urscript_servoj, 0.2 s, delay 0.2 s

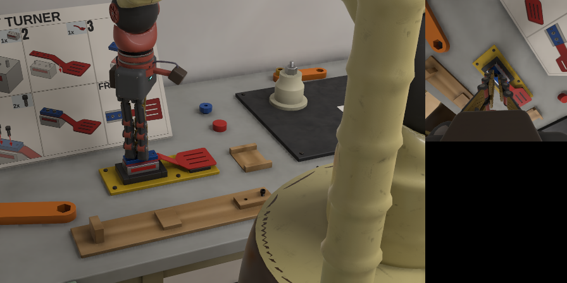R joints 12 42 32 72 0 34 -45, 661 -132 891, -1 0 -100, 54 -84 -1, 9. Torso joints 376. Camera -262 595 1594, 61 -61 -51, -70 -72 3
servoj([0.2090, 0.7402, 0.5546, 1.2618, 0.0047, 0.5852, -0.7784])
rq_move(238)
set_torso([0.376])

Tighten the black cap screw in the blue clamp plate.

servoj([0.2004, 0.7399, 0.5562, 1.2633, 0.0072, 0.5819, 0.2000])
rq_move(255)
